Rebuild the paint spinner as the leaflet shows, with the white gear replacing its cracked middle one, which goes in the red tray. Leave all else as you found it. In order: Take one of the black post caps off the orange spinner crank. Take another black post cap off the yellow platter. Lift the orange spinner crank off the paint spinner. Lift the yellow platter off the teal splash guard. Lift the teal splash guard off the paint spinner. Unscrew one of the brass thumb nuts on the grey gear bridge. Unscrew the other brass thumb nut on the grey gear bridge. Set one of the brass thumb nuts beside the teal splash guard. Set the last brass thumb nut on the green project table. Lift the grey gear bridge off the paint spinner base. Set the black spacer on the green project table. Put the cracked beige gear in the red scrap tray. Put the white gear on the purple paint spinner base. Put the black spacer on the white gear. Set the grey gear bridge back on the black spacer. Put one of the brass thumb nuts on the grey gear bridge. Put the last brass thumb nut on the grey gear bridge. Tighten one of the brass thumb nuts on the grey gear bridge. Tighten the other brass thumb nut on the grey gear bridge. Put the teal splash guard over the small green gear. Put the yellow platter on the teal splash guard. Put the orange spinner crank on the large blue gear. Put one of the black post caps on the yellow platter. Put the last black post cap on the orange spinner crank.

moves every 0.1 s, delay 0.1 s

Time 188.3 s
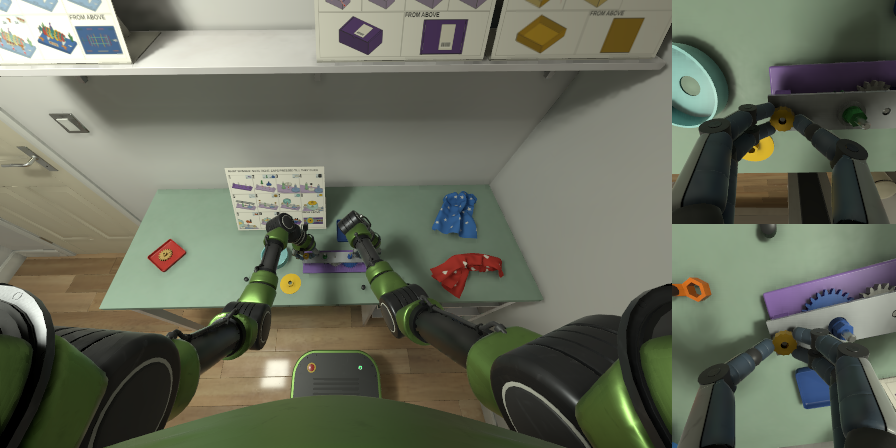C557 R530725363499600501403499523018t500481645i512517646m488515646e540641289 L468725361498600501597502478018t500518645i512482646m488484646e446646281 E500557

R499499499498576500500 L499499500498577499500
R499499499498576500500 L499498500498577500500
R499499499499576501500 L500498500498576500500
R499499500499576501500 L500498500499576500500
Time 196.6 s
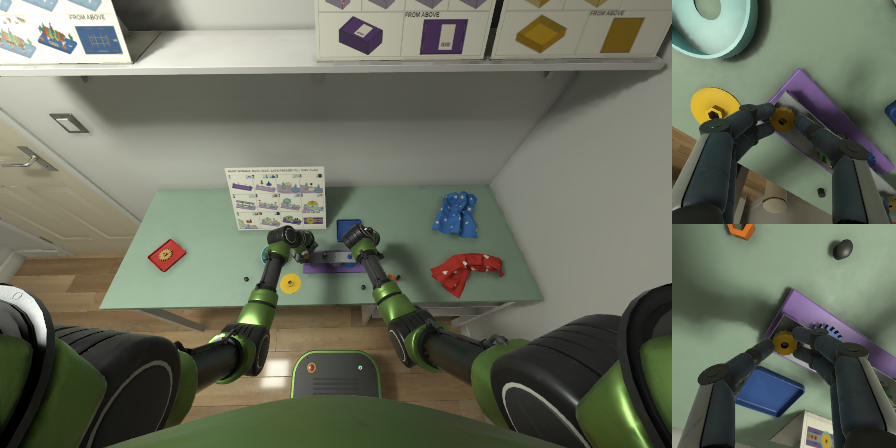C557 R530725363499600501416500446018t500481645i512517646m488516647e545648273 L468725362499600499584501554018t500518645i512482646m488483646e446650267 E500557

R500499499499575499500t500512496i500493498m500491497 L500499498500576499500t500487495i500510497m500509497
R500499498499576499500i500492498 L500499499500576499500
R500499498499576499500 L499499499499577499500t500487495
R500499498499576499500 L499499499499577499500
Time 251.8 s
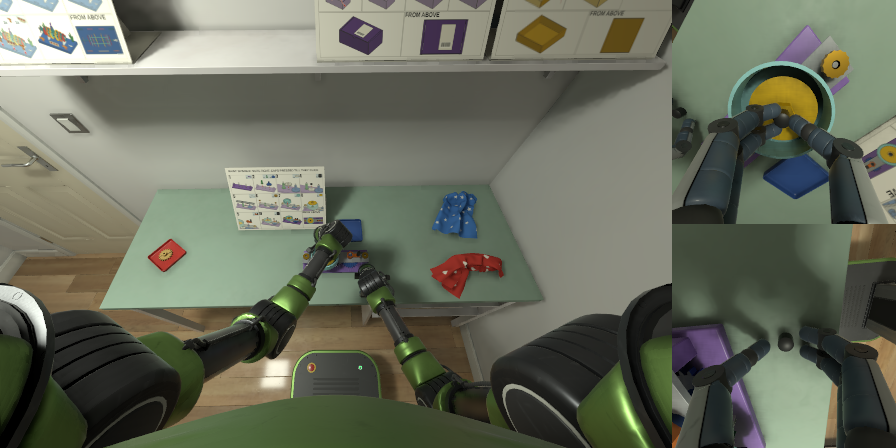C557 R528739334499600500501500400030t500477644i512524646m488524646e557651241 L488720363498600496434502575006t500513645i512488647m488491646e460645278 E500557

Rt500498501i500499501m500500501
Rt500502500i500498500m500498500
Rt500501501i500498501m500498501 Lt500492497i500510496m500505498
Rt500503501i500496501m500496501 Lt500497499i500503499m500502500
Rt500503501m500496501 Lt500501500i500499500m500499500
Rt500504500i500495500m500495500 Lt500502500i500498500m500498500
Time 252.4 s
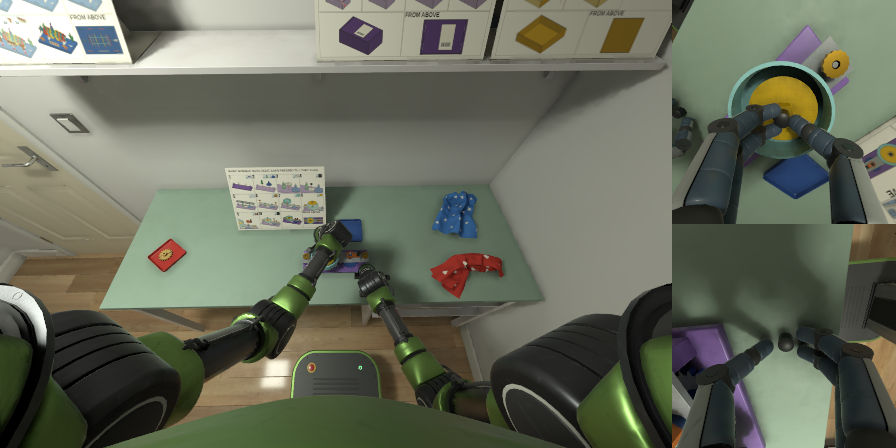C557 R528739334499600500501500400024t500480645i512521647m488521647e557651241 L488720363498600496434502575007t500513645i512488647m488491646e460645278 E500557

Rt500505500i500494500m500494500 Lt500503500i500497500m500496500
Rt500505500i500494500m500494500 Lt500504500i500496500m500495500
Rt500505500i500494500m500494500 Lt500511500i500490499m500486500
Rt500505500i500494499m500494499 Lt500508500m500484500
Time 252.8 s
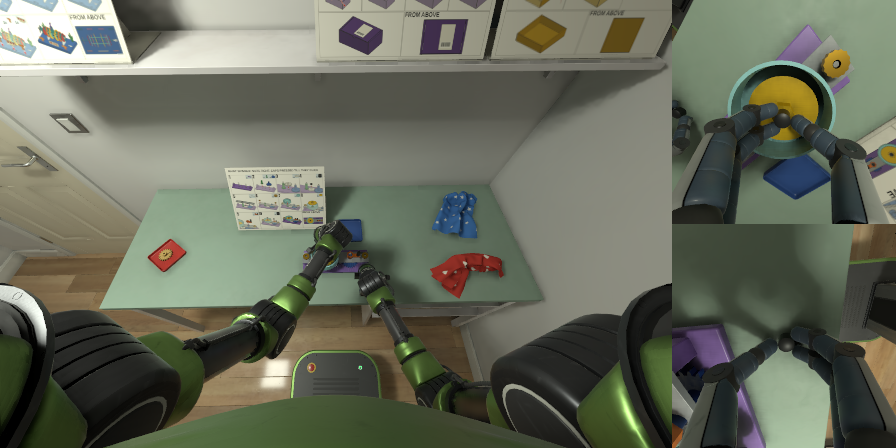C557 R528739334499600500501500400013t500485645i512515647m488515647e557651241 L488721363498600496434502575013t500517645i512484647m488489646e460645278 E500557

Rt500499500i500499499m500496499 Lt500505501i500494500m500485501
Rt500505498i500495498m500496498 Lm500495500
Rt500510495i500492497m500493497 L499499499m500501500
Rt500515493i500490496m500491496
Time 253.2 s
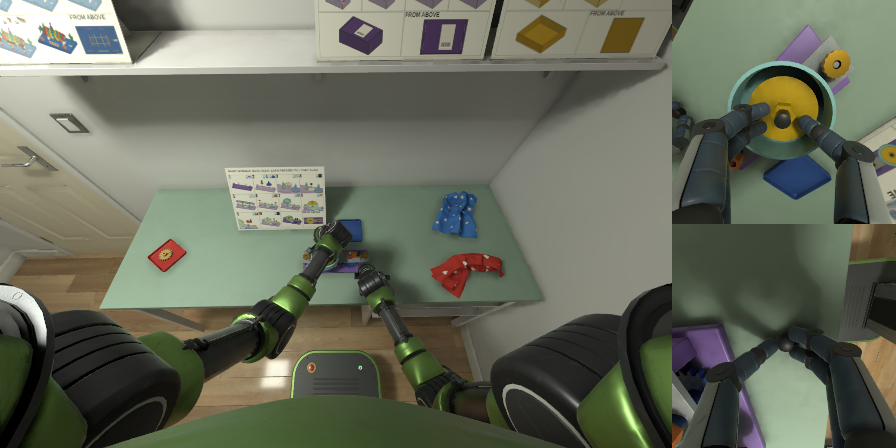C557 R528739334499600500501500400010t500485646i512513647m488512647e557651241 L488721363498600496434502575032t500524646i512476647m488473646e460645278 E500557

R500498499t500513494i500490496 L499498499i500501500m500503500
R500493499m500491496 L500491499
R499485501t500511496i500489496 L499483499
R495473509 L497479499
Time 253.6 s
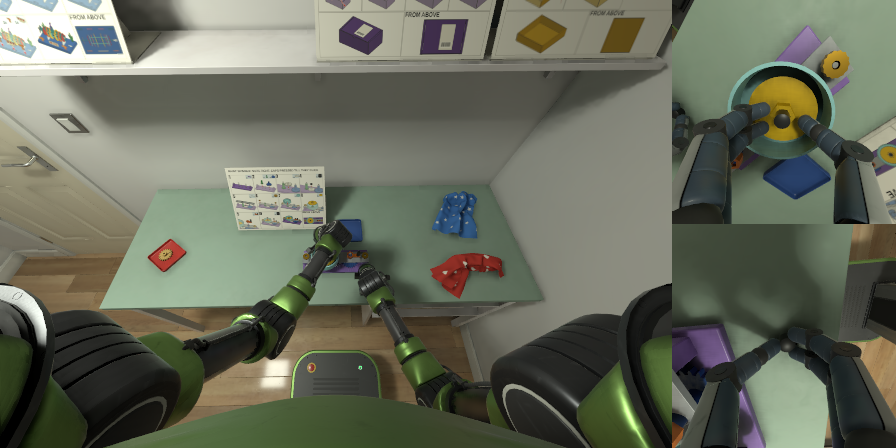C557 R528739334499600500501500400007t500488644i512513647m488512646e557651241 L488720363498600496434502575030t500524646i512477647m488477646e460645278 E500557

R490461518500499500500 L491480499
R485454530 L474486499
R481451540 L455492499501500499500
R478451546500499500500 L440500499
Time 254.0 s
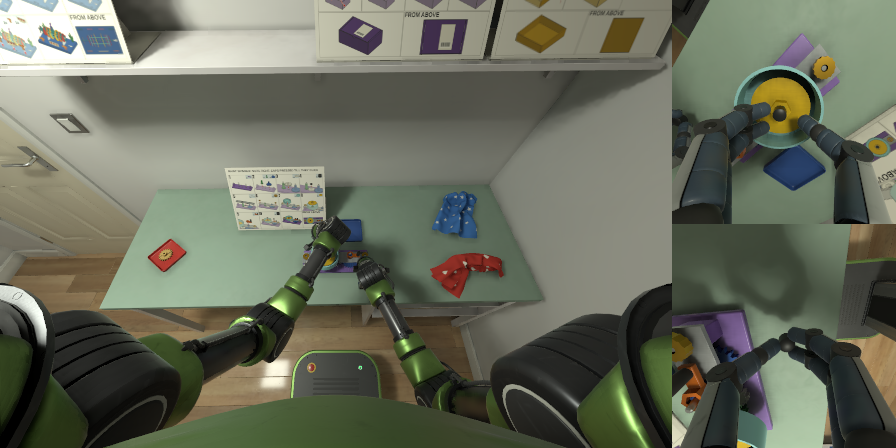C557 R525729339499600501502501400007t500488645i512513647m488511646e556651243 L485714363498600496434502575030t500524646i512477647m488477646e458646276 E500557

R475454549500498500500 L434506498502500499500
R475468550 L432512498502500499500
R476483549 L433516497502500499500
R483494536500499500500 L434519497502500499500
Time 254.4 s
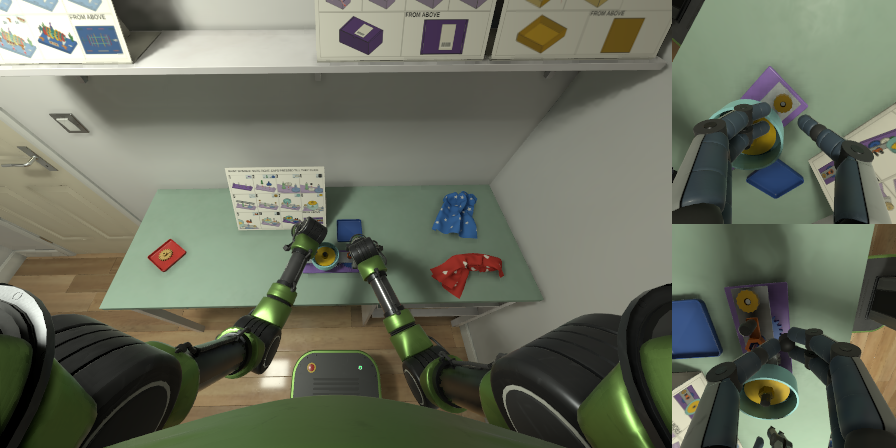C557 R519715354499600501504501400007t500488645i512513647m488511646e552651256 L466715363499600497434502575030t500524646i512477647m488477646e451649269 E500557

L437519497502500499500
L455514498502500500500
L474508498
hold
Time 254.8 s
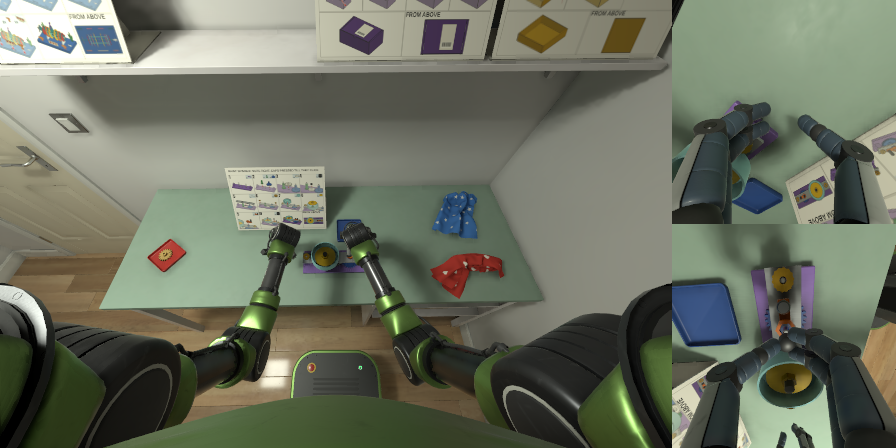C557 R514713363499600500505500400007t500488645i512513647m488511646e548650265 L446721362501600499434502576030t500524646i512477647m488477646e447650265 E500557

L498500499
hold
hold
hold
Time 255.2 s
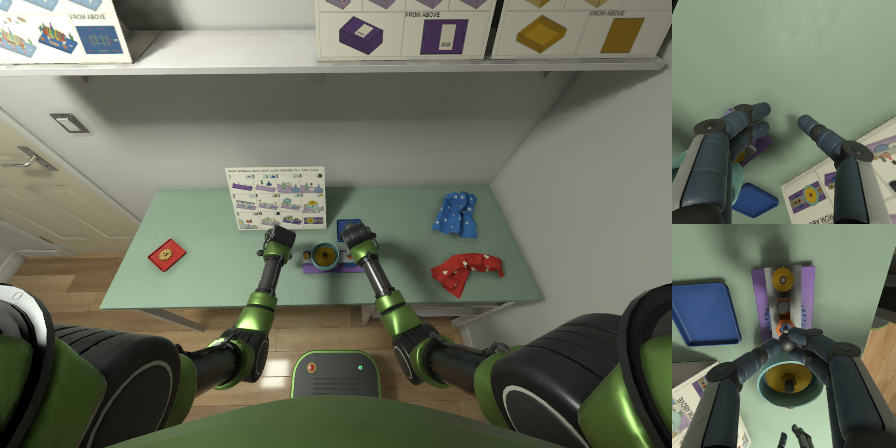C557 R514713363499600501505501400007t500488645i512513647m488511646e548650265 L444722362500600500435501576030t500524646i512477647m488477646e446650265 E500557

hold
hold
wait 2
R500506500496500499500
R500512500492500499500
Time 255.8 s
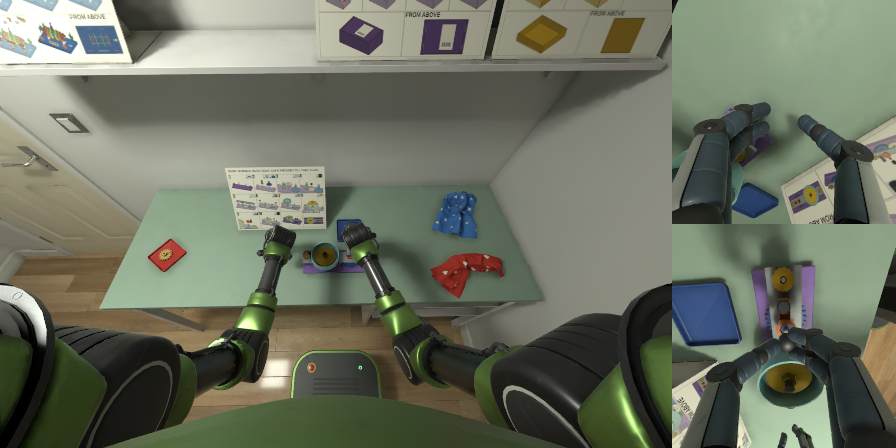C557 R514713363499600501505501400007t500488645i512513647m488511646e548650265 L444722362500600500434500576030t500524646i512477647m488477646e446650265 E500557

R500516501
R500516500495500500500 L500499499
R501511499
hold
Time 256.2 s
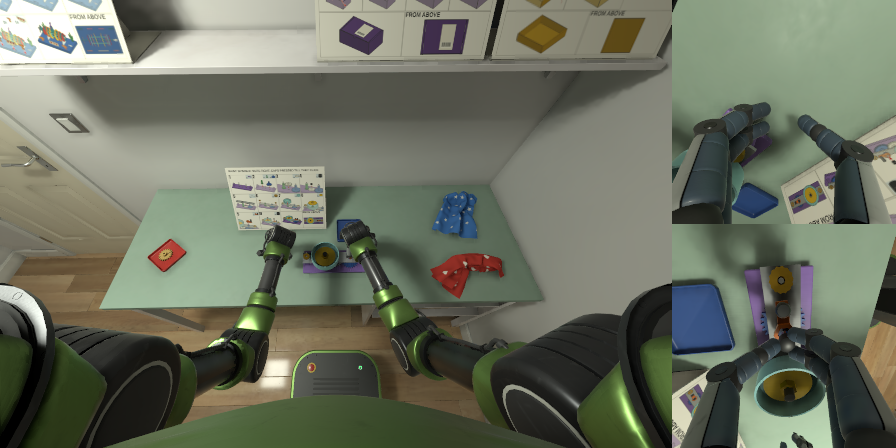C557 R514718363500600493504493400007t500488645i512513647m488511646e546649269 L444722362500600500434500576030t500524646i512477647m488477646e446650264 E500557

hold
hold
R500500499
hold
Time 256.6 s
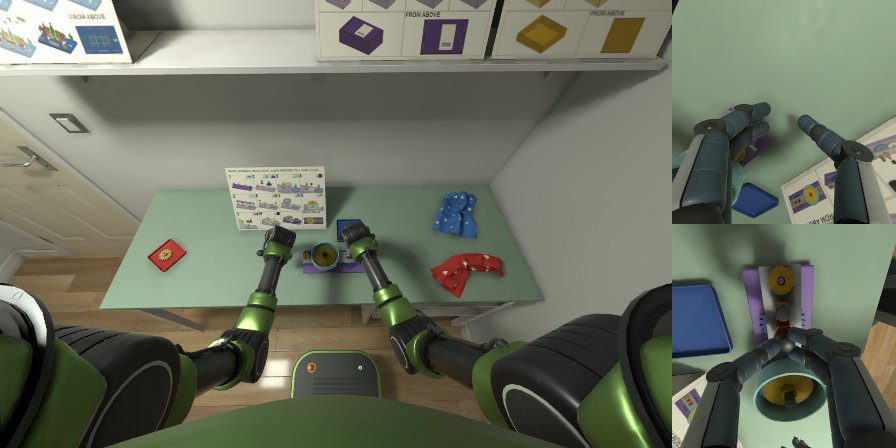C557 R514719363500600493505493400007t500488645i512513647m488511646e546649270 L444722362500600500434500576030t500524646i512477647m488477646e446650264 E500557

hold
R500502499
R500505499
R500508499
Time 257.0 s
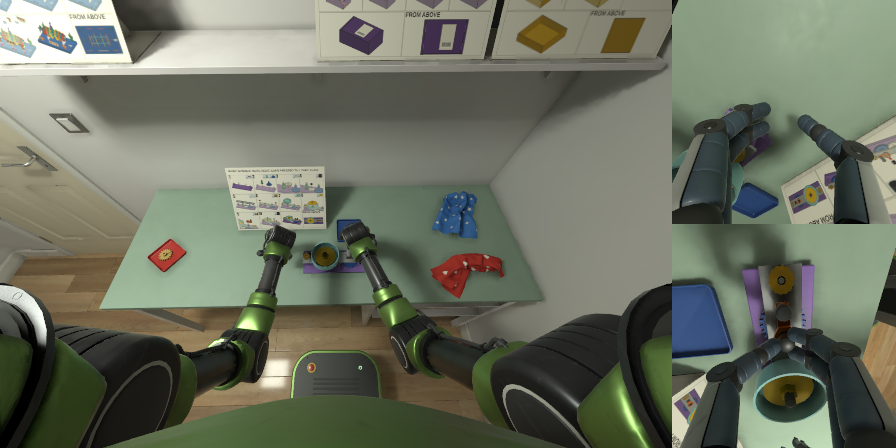C557 R514720363500600493504493400007t500488645i512513647m488511646e546649270 L444722362500600500434500576030t500524646i512477647m488477646e446650264 E500557

R500508499
hold
hold
R500502499
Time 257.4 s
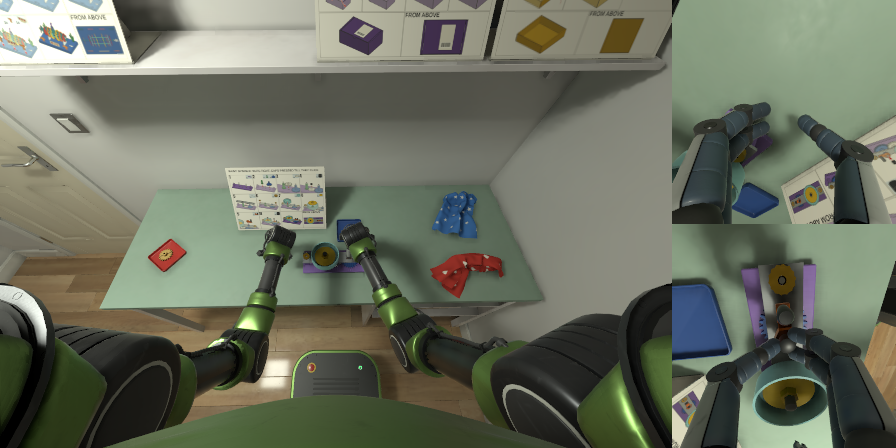C557 R514721364500600493505493400006t500488644i512513647m488511646e546648271 L444722362500600500434500576030t500524646i512477647m488477646e446650265 E500557

R500499498
Rt500510496i500488495
hold
hold
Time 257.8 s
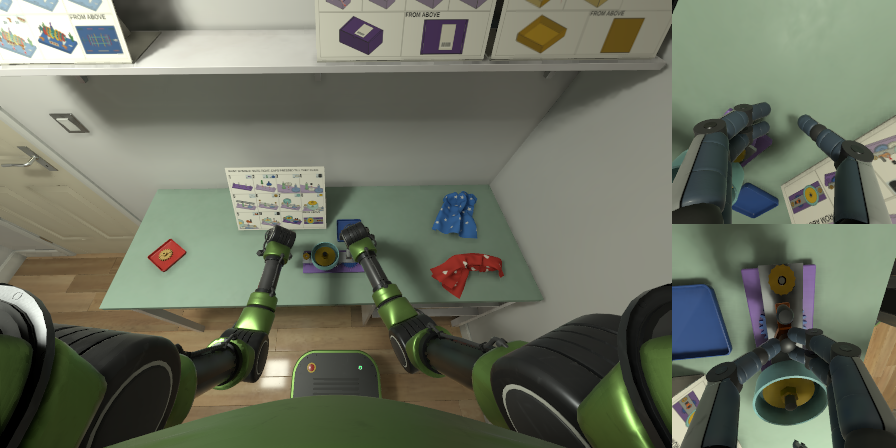C557 R514721363500600493505493400006t500488644i512513647m488511646e546649271 L444722362500600500434500576030t500524646i512477647m488477646e446650265 E500557

hold
R500500499t500505498i500494498m500496499
Rt500501500i500500501m500500501
Rt500499500i500502500m500502500
Rt500497500i500503500m500503500
Rt500496499i500503499m500504499
Rt500491500i500508500m500509500
